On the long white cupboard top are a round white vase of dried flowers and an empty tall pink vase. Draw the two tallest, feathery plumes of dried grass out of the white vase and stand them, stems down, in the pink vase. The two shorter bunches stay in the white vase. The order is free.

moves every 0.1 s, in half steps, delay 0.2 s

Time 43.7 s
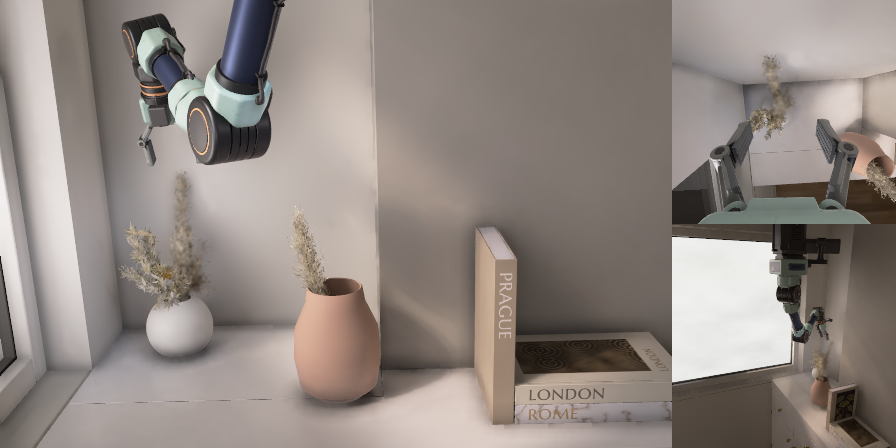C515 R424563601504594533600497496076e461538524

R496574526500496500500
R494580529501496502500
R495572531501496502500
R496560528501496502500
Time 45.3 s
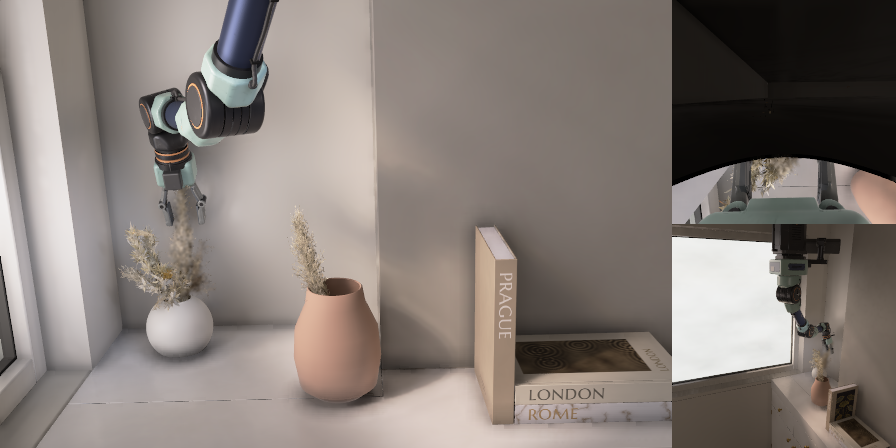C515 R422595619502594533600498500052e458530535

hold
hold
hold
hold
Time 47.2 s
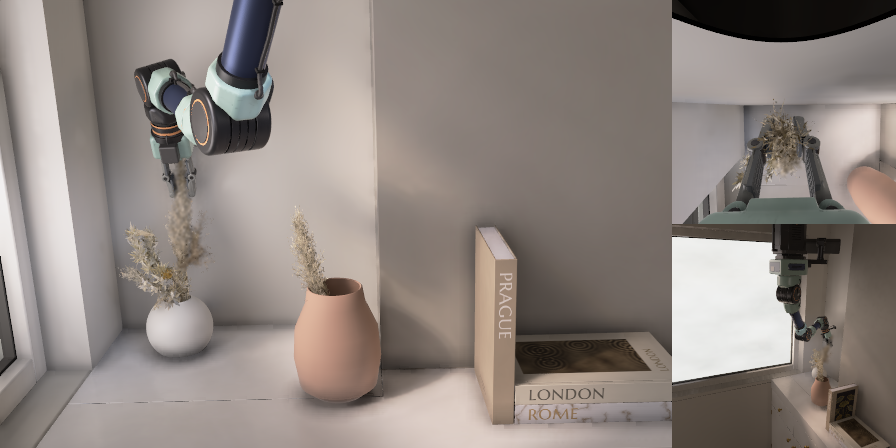C515 R422577617500590543600500500024e461535528

R505418469517502501500
R507410475515508502500
R507404487509514501500
R506398494504518501500
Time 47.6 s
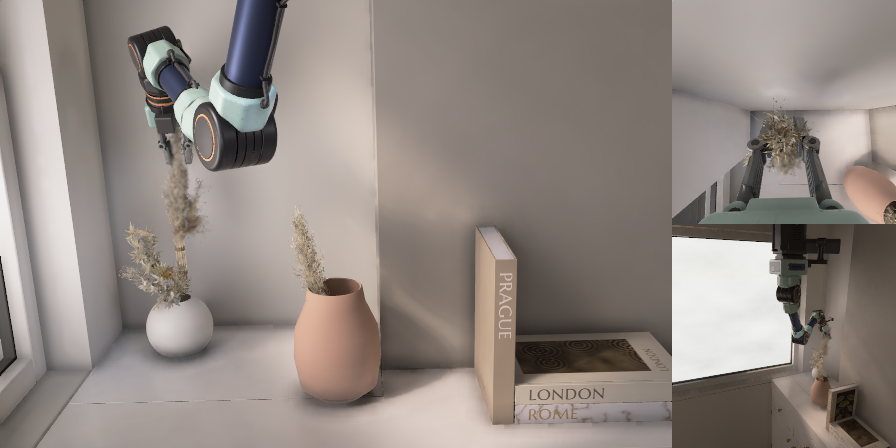C515 R423560611499584554600501499024e463539521

R506400498504518499500
R506410498504516499500
R506424498502516499500
R504444499502512499500
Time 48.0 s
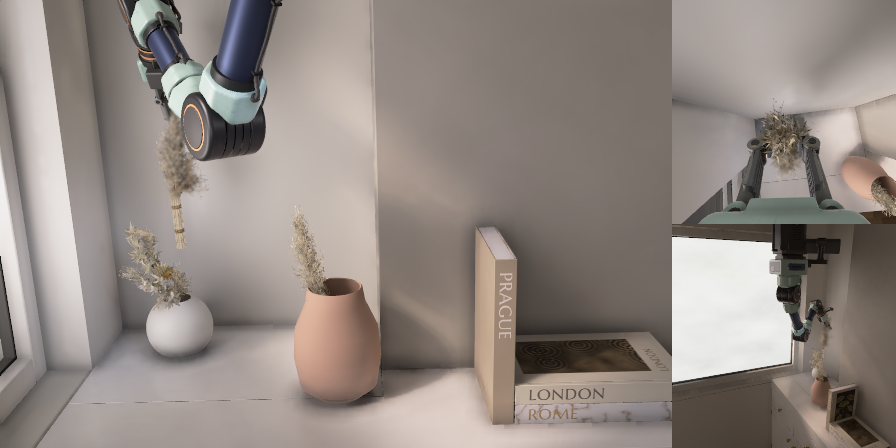C515 R425538609505582557599502488024e459536525

R503466501502506499500
R500484500
R500494500500502500500
hold
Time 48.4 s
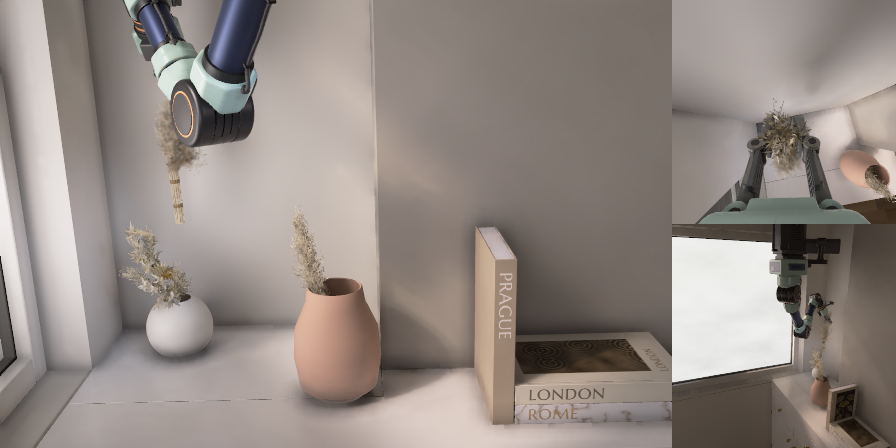C515 R426528609509581558598503481024e455532529

hold
B499499500
B496495500
B489488500
B481480500
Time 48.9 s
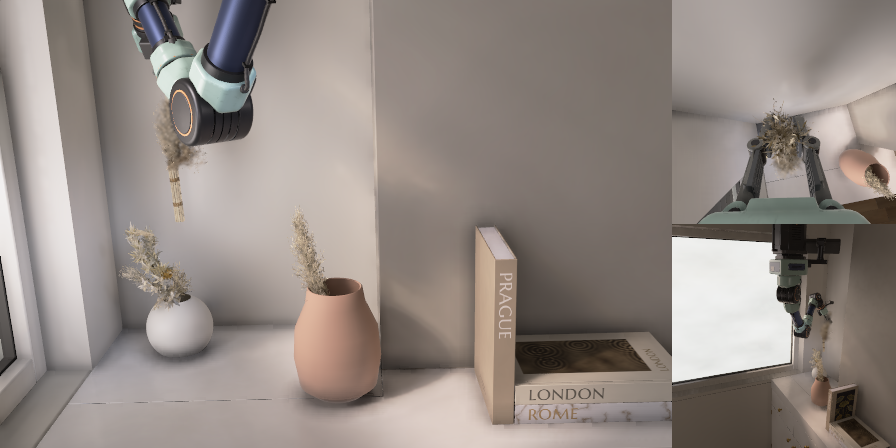C515 R426528609510581558598503480024e454532529

B474472500
B468465500
B462459500
B458455500
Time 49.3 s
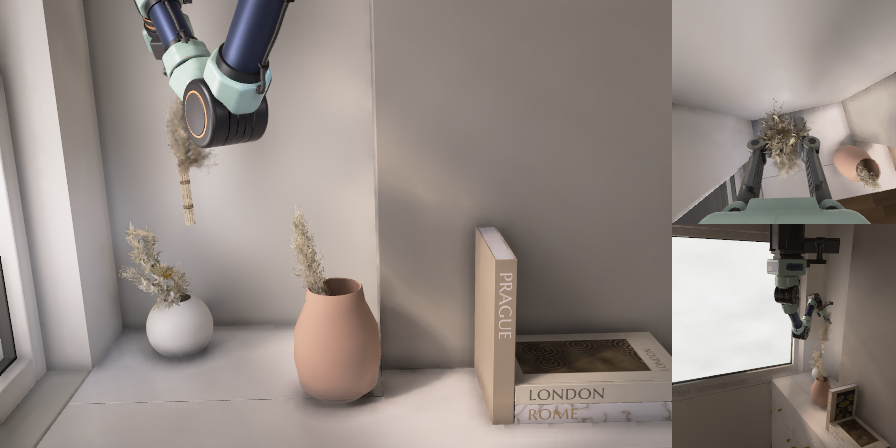C515 R433528601510581558598502480024e462532522

B456453500
B455452500
B456453500
B457454500
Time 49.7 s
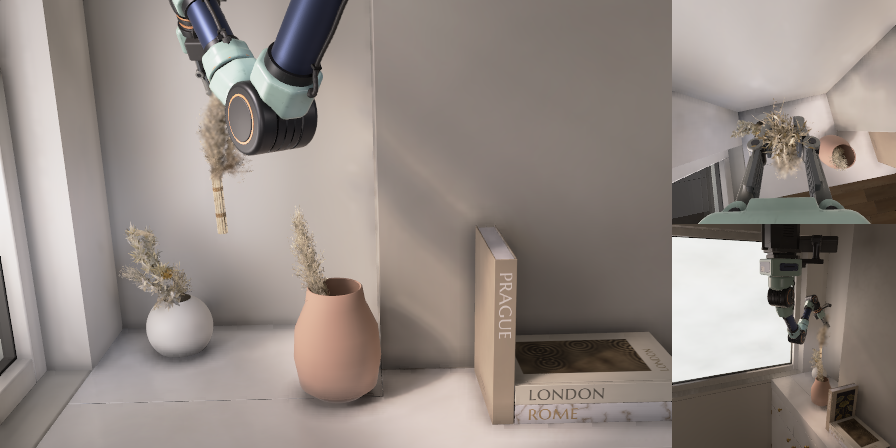C515 R452528583510581558598502480024e480532504

B461458500
B464461500
B471468500
B477476500
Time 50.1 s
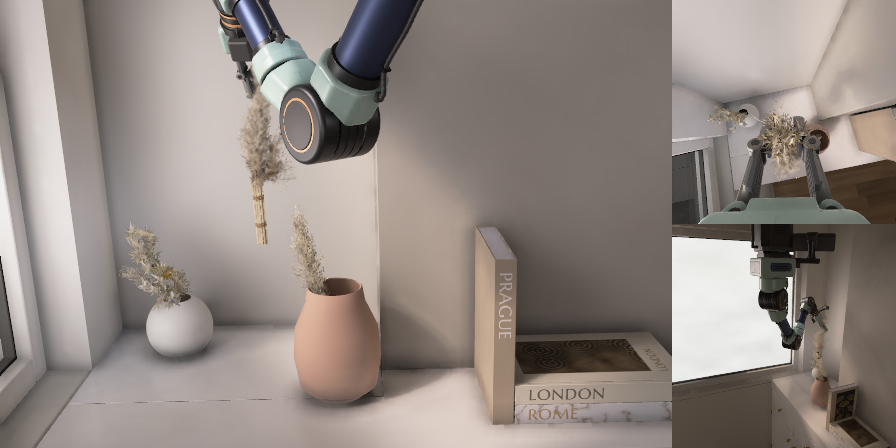C515 R472528564510581558598502480024e500532484

B485484500
B492492500
hold
hold
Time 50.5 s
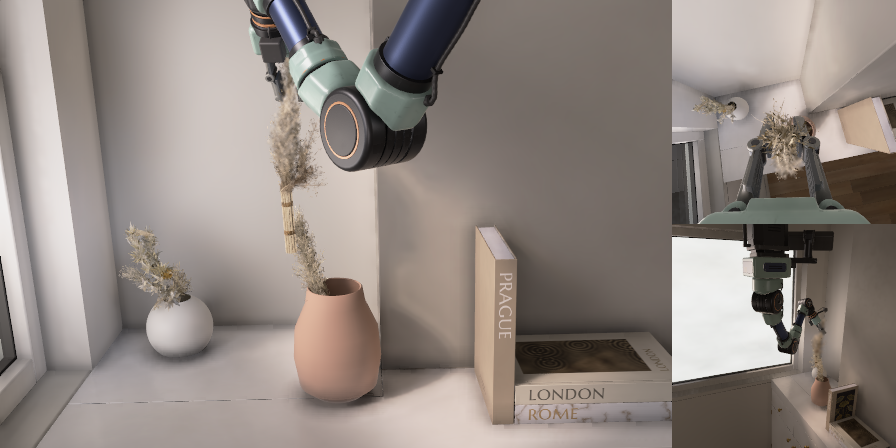C515 R482528553509581558598503480024e511532474

hold
hold
R503500501
R509502503498500501500
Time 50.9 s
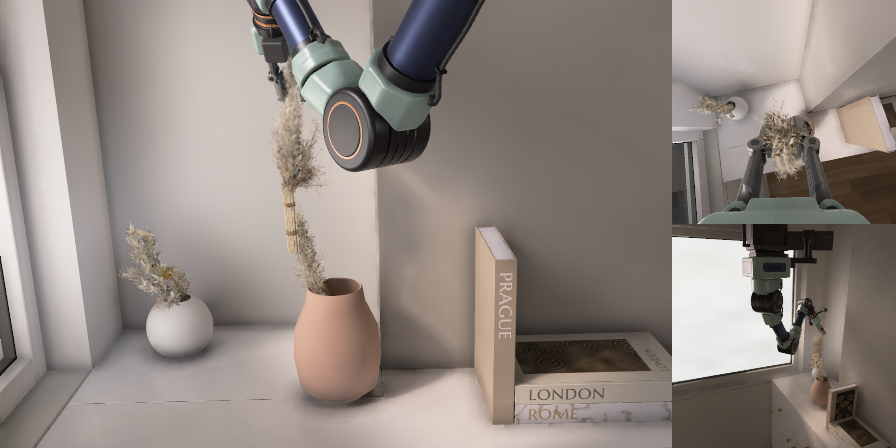C515 R483528553510581558598503480024e511532473

R521506508
R541514517494500500500
R556526525492500500500
R550548520490500501500
